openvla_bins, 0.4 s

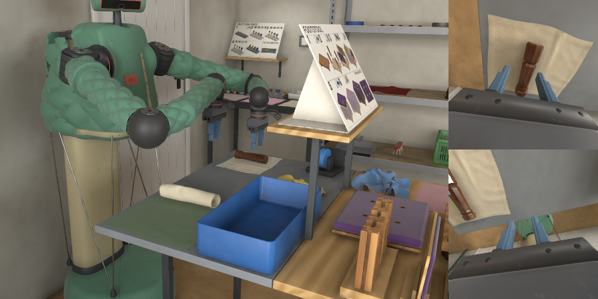R -40 -51 1721, -2 96 28, -49 24 -84, 35. L 141 -20 1868, -2 96 28, -50 24 -83, 55. Base. Camera 1385, 2 -96 -28

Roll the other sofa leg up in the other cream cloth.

148 117 167 128 128 128 81 160 119 137 128 128 127 100 128 128 128
